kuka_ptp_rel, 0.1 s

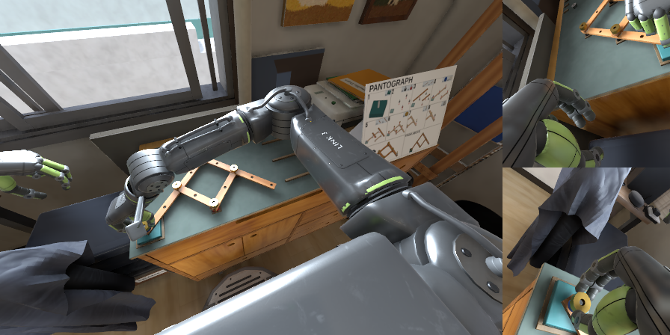R joints 91 3 -98 100 73 -47 25, 346 184 58, 1 0 -100, 18 98 0, 18, tips 14 29 124, 23 62 125, 6 61 125, -10 41 57, -22 41 52. L joints 98 69 -95 81 125 -74 -62, 486 363 133, 0 0 -100, -34 94 0, 33, tips 15 -23 124, 23 -71 126, 6 -70 125, -10 -40 66, -21 -39 59. Torso joints 358. Base. Head -21 51. Camera 94 -25 501, 58 -23 -78, -36 -93 0

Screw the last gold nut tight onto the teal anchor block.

R: PTP_REL {A1 -0.34, A2 -0.74, A3 0.05, A4 1.68, A5 -5.65, A6 -4.12, A7 10.61}
R: GRIP(3.1)
R: SET_ring({ring_x -0.9, ring_y 0.7, ring_z -0.8})
R: SET_little({little_x -0.6, little_y 1.7, little_z -1.4})
L: GRIP(32.4)
